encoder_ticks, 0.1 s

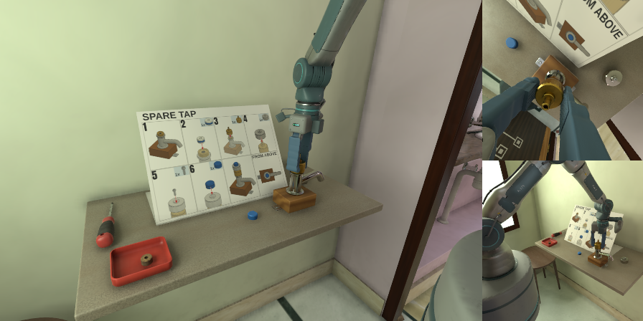R joints 15 46 97 1 38 140, 592 -152 122, 0 1 -100, 41 -91 -1, 41. Torso joints 262. Base. Camera 98 324 381, 82 -46 -36, -48 -88 2
2222,2566,3146,2056,2478,3641,41,262,0,0,2048

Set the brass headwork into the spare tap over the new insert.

2222,2569,3144,2056,2479,3642,52,262,0,0,2048
